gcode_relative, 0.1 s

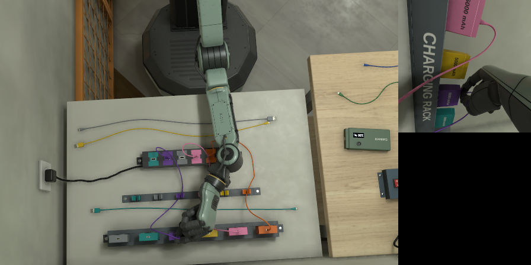R 890 -115 960, 38 -88 -28, 86 23 45, 0, tips 26 66 140, 31 82 153, 8 54 75, -13 45 70. Base. Camera 866 -53 2269, -20 1 -98, 5 100 0

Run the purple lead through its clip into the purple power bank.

G91 G1 X-1.1 Y-0.4 Z-0.1 A0.0 B0.0 C0.0 S0.3
